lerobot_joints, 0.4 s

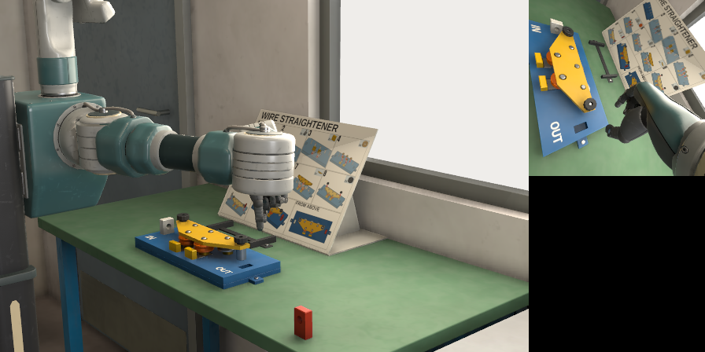R joints 92 76 -97 132 76 -51 17, 422 -158 120, 0 -1 -100, 73 69 -1, 26, tips 15 19 124, 15 75 125, 6 44 74, -10 40 66, -21 39 59. Torso joints 661. Base. Camera -572 -1427 602, 60 76 -23, 78 -62 -2
{"j1.pos": 92.1, "j2.pos": 75.9, "j3.pos": -97.4, "j4.pos": 132.4, "j5.pos": 75.9, "j6.pos": -50.5, "j7.pos": 17.2, "grip.pos": 27, "thumb_x.pos": 15.2, "thumb_y.pos": 18.7, "thumb_z.pos": 124.1, "index_x.pos": 15.2, "index_y.pos": 74.7, "index_z.pos": 125.2, "middle_x.pos": 6.5, "middle_y.pos": 43.8, "middle_z.pos": 73.8, "ring_x.pos": -9.9, "ring_y.pos": 40.1, "ring_z.pos": 66.2, "little_x.pos": -21.1, "little_y.pos": 39.3, "little_z.pos": 59.5, "t1.pos": 660.7, "forward.pos": 0.0, "left.pos": 0.0, "turn_left.pos": 0.0}

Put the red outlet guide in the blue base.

{"j1.pos": 90.4, "j2.pos": 92.0, "j3.pos": -95.0, "j4.pos": 123.9, "j5.pos": 106.4, "j6.pos": -54.3, "j7.pos": -34.1, "grip.pos": 26, "thumb_x.pos": 15.4, "thumb_y.pos": 18.9, "thumb_z.pos": 124.1, "index_x.pos": 15.2, "index_y.pos": 74.7, "index_z.pos": 125.1, "middle_x.pos": 6.5, "middle_y.pos": 43.8, "middle_z.pos": 74.0, "ring_x.pos": -9.9, "ring_y.pos": 40.1, "ring_z.pos": 66.0, "little_x.pos": -20.9, "little_y.pos": 39.3, "little_z.pos": 59.5, "t1.pos": 660.7, "forward.pos": 0.0, "left.pos": -0.1, "turn_left.pos": 0.0}
